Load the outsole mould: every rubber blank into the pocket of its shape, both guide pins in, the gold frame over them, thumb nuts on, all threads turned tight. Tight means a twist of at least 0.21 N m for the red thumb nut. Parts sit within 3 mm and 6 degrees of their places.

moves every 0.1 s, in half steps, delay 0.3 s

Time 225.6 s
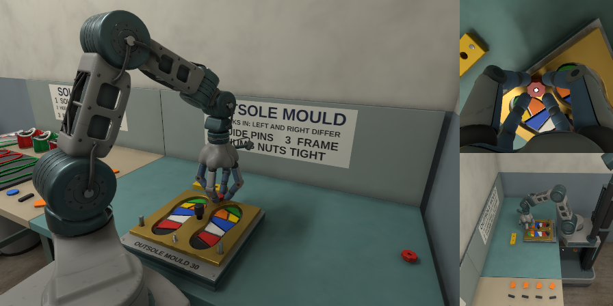C519 R491593432500600500467500406033t500475656i526500656m500527657r474500657e448493387

R497500499500398500500t500498500
R500500500500384500500t500499500m500501500
R503500501500378500500i501500500
R500500500500378500500
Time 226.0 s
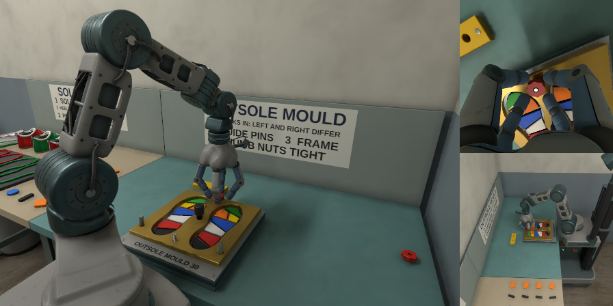C519 R491593432500600500498500400038t500472657i528500657m500529657r471500657e448492387

R500500500501378502500
R500500500501378502500
R502500499500380500500
R500498500500380500500e497502499
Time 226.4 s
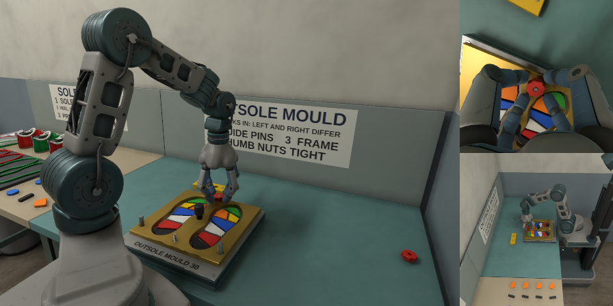C519 R491593432500600500576500435040t500471657i529500657m500529657r471500657e449491387

R500500500500378500500
R500500500500378500500
R502500499500380500500
R500500500500380500500
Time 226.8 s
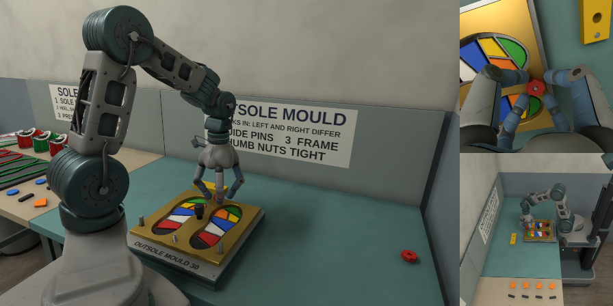C519 R491593432500600500598500518040t500471657i529500657m500529657r471500657e449491386

R500500500500378500500
R500500500500378500500
R500500500500378500500
R500498500500378500500e501500502
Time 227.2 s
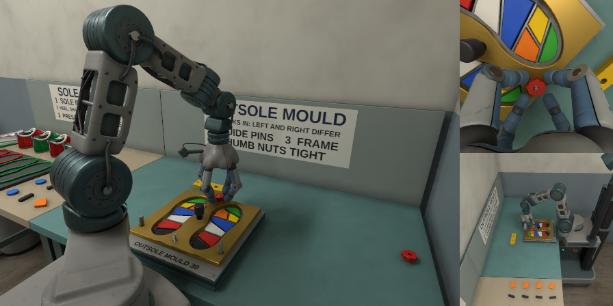C519 R491593432500600500547500588040t500471657i529500657m500529657r471500657e450490386

R500500500500380500500
R500500500500380500500
R500500500500378500500
R500500500500378500500
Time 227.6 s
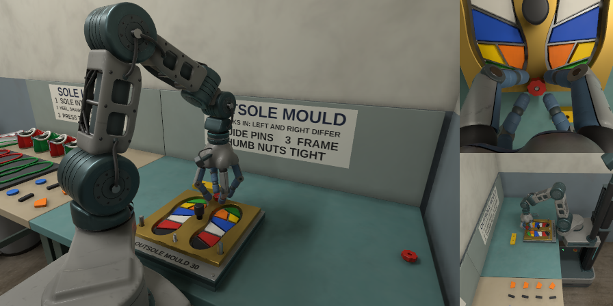C519 R491593432500600500460500592040t500471657i529500657m500529657r471500657e451490386

R500500500500378500500
R500500500500390500500
R500500500500408500500
R500500500500436500500t500511500i489500500m500488500r512500500e497500499
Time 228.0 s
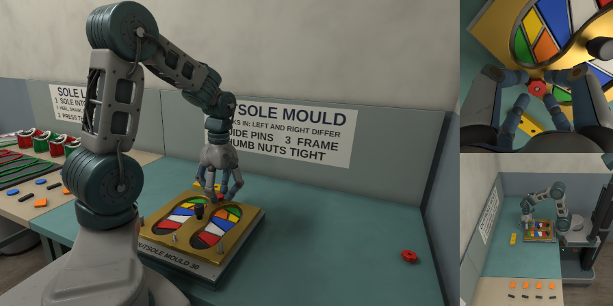C519 R491593432500600500403500526040t500471657i529500657m500529657r471500657e452489386

R500498500500470500500
Rt500503500i497500499m500497499r503500499
Rt500502498i494500496m500493496r506500496
Rt500507495i485500492m500484491r515500491
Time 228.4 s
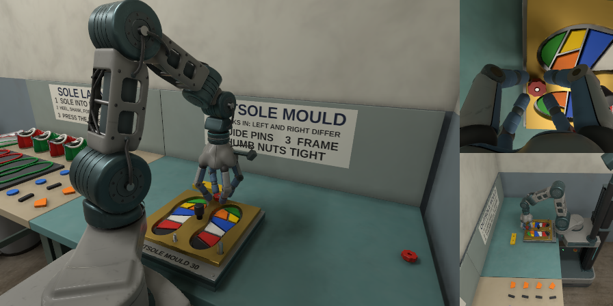C519 R491593432500600500409500459035t500473657i528500657m500528658r473500658e453489385

Rt500512493i479500489m500478488r521500488
R502498499500518500500r520500490
R502498499500546500500
R500498500500578500500t500510495
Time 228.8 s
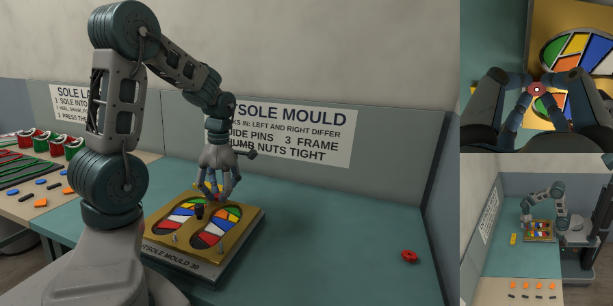C519 R491594432500600500410499456025t500478656i523500656m500523657r478500657e453489385

R500498500500604500500
R500498500499616498500
R500498500499620498500
R500498500500622500500
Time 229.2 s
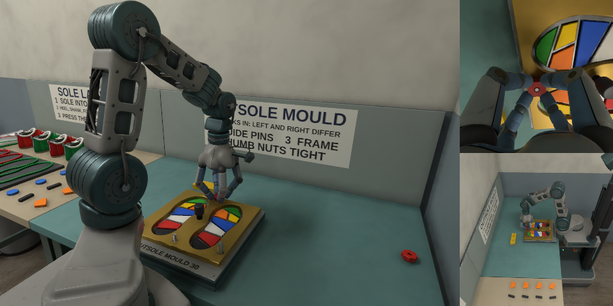C519 R491594432499600500401499487024t500479655i522500656m500522657r479500656e453489386

R500498500500622500500
R501498502500622500500
R501498502500622500500
R501498502500622500500
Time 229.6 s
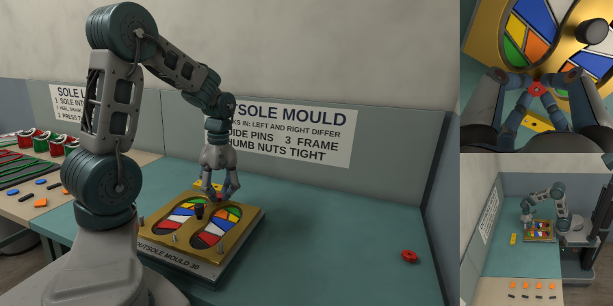C519 R491594431500600500426500568024t500479655i522500656m500522656r479500656e451490386

R501498502499620498500
R501498502499620498500
R501498502500622500500e490506502
R503498501500622500500
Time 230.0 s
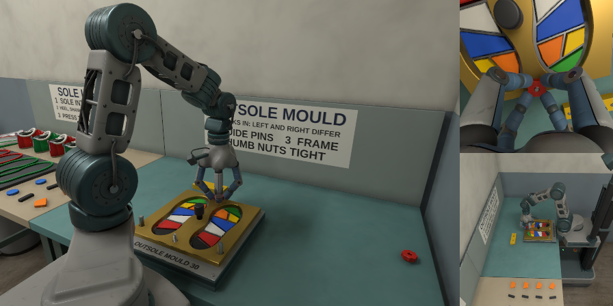C519 R491594431499600500507500600024t500479656i522500656m500522656r479500656e451490386

R503498501500622500500
R503498501500622500500
R503498501501622497500
R503498501499622498500
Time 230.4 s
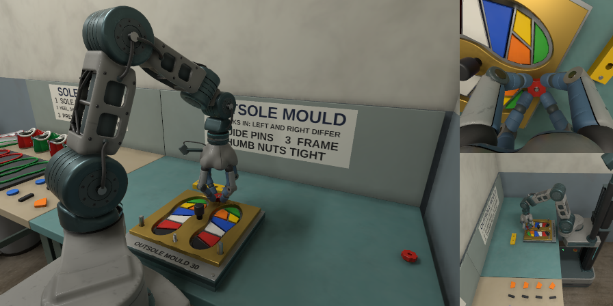C519 R491594431500600500582501557024t500479656i522500656m500522656r479500656e449491387

R503498501500622500500
R503498501500622500500
R503498501502622499500
R503498501502622499500
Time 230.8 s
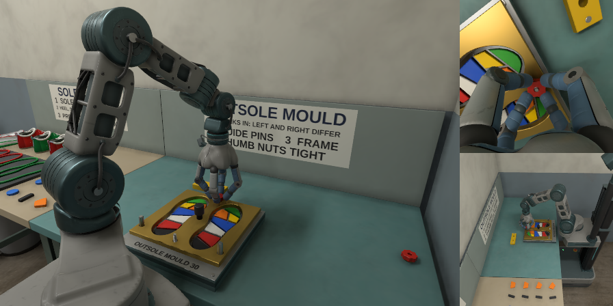C519 R491594432500600499596500471024t500479656i522500656m500522656r479500656e449491387

R503498501499622498500
R503498501500612500500
R502498499500594500500
R502498499500564500500
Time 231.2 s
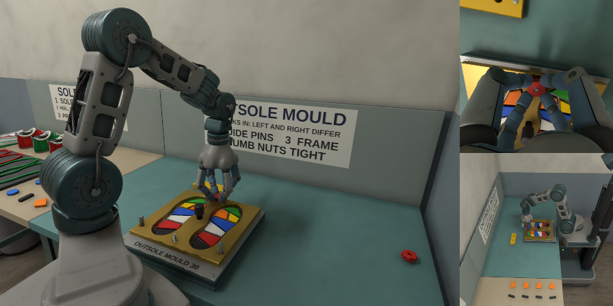C519 R491594432500600500537500407024t500479656i522500656m500522656r479500656e449492387

R502498499500530500500
hold
hold
Rt500507497i485499493m500485493r515499493
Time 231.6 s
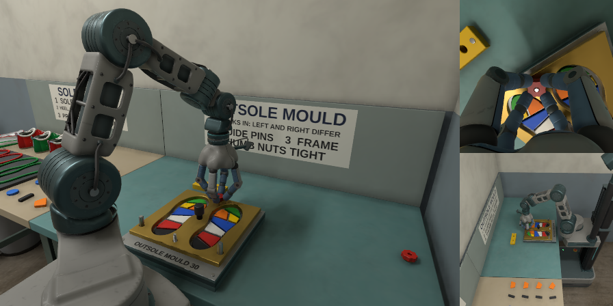C519 R491594432499600500470500405024t500479655i522500656m500522656r479500656e449492387

Rt500503499i495500498m500495498r505500498
Rt500499500i501500500m500501500r499500500
Rt500497500i503500500m500503500r497500500
Rt500496500i504500500m500503500r497500500
hold
R500500500t500499500
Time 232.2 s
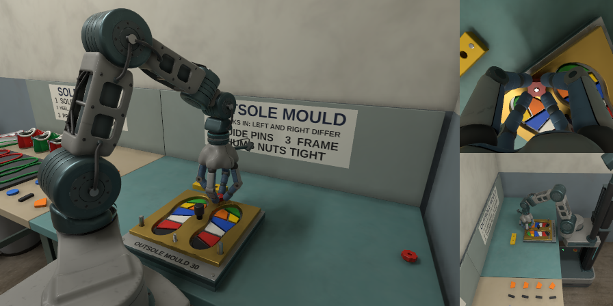C519 R491594432500600500467500406027t500477656i523500656m500524657r477500657e449492387

hold
R500500500500494500500t500499500i501500500m500502500r497500500
R500500500500468500500t500497501i502500501m500503500e496506500
R500500500500438500500i502500501r497500500
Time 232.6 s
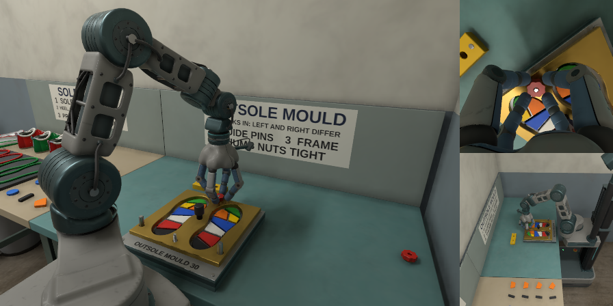C519 R491594432500600500467500406033t500474656i526500656m500526657r475500657e449492387

R498500501500408500500
R500500500500390500500t500499501i502500501
R500500500500380500500
R500500500500378500500t500499500i501500500
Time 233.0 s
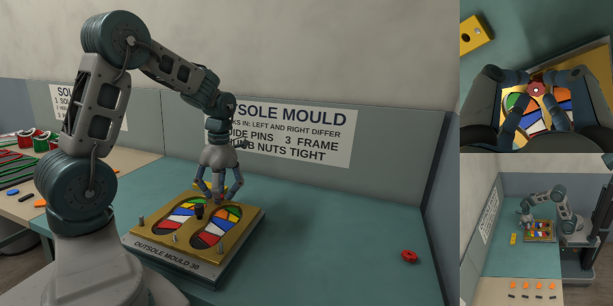C519 R491594432500600500498500400038t500472657i528500657m500529657r472500657e448493387

R500500500500378500500
R500500500500380500500
R500500500500380500500
R502500499501378502500
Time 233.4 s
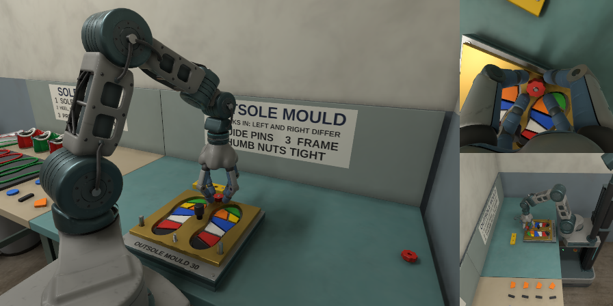C519 R491594432500600500576500435039t500471657i529500658m500529657r471500657e449492387

R500500500501378502500e500502500
R500500500500378500500
R497498499500378500500
R502500499500380500500
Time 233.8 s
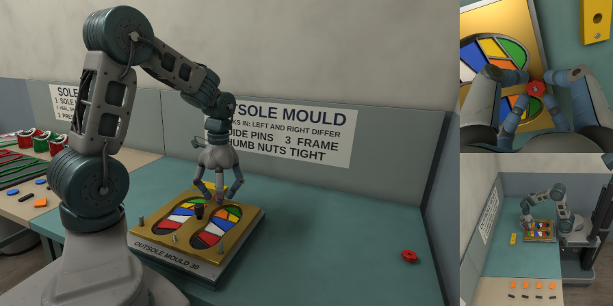C519 R491594432500600500598500518040t500471657i529500657m500529657r471500657e449491387

R502500499500380500500
R500500500500378500500
R500500500500378500500
R500500500500378500500
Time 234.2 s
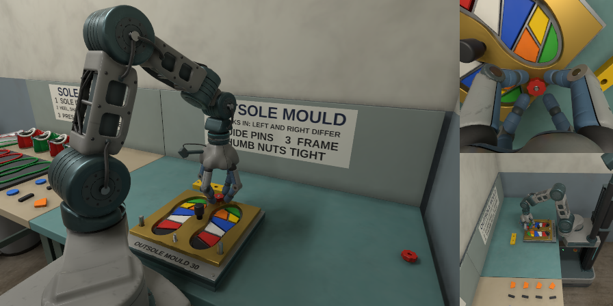C519 R491594431500600500547500588040t500471657i529500657m500529657r471500657e450491386

R500498500500378500500
R500500500500380500500e500500500
R500500500500380500500
R498500501500378500500
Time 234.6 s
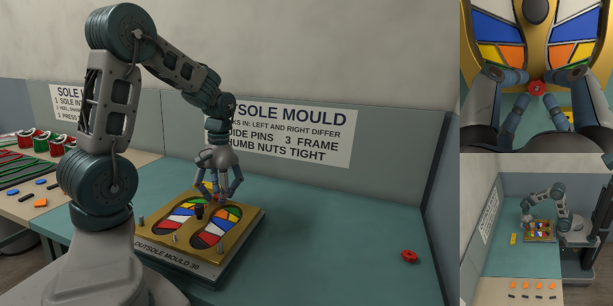C519 R491594432500600500460500592040t500471657i529500657m500529657r471500657e451490386

R502500499500378500500
R502500499500382500500
R500500500500398500500
R500500500500420500500t500505500i494500500m500495500r505500500
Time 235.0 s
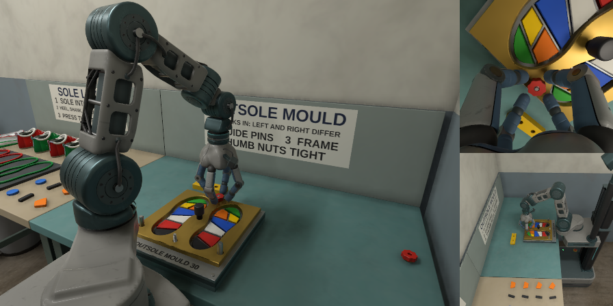C519 R491594432500600500403500526040t500471657i529500657m500529657r471500657e452490386

R500500500500454500500t500511500i488500500m500489500r511500500
Rt500511500
Rt500503499i494500498m500495498r505500498
Rt500505496i488500493m500488494r511500494
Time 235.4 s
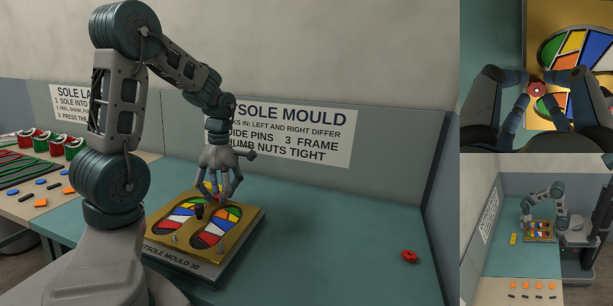C519 R491594432500600499409500459035t500473657i527500658m500527657r473500657e453489385

Rt500510493i480500488m500480489r519500489
R500500500500506500500t500511494i479500488m500480489r520500489
R500498500500530500500i480500489
R500498500502562499500
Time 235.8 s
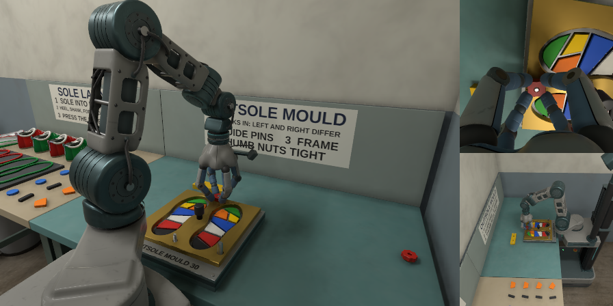C519 R491594432500600499410500457025t500479656i522500657m500523657r478500657e453489385

R500498500502592499500
R501498502500610500500e487504506
R501498502500620500500
R501498502499622498500
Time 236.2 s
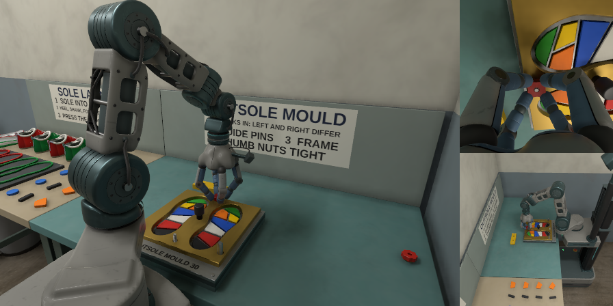C519 R491594432500600500401500487024t500479656i521500657m500522657r478500656e453489385

R501498502500622500500
R501498502500622500500
R501498502500622500500
R501498502500622500500
